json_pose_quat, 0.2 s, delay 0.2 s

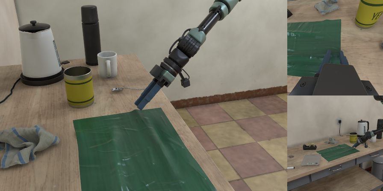R 428 67 34, 62 35 -70, 33 -93 -17, 27. Camera 348 889 490, 7 -89 -46, -100 -8 -1
{"arm": {"position": [0.428, 0.067, 0.034], "rotation": [0.144, -0.913, -0.122, -0.361], "gripper": 0.027}}

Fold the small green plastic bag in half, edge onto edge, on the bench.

{"arm": {"position": [0.434, 0.060, 0.032]}}
